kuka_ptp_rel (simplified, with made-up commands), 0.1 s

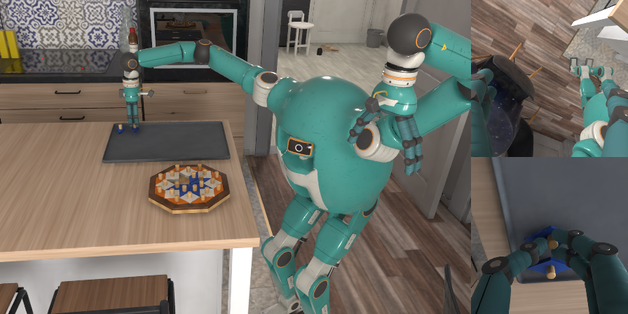R joints 103 104 -83 79 109 -85 -65, 471 -565 40, 3 5 -100, 45 89 5, 3, tips 0 -10 146, 12 11 147, -12 9 147. L joints 46 141 -2 88 140 -109 100, 336 425 321, 0 0 -100, 0 -100 0, 126, tips 0 75 145, 12 -74 147, -12 -74 147. Torso joints 396. Base. Camera 1018 845 702, -52 -70 -48, -81 58 3

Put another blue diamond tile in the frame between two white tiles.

R: PTP_REL {A1 0.87, A2 0.15, A3 1.07, A4 -0.41, A5 0.05, A6 -1.73, A7 -0.50}
R: GRIP(0.0)
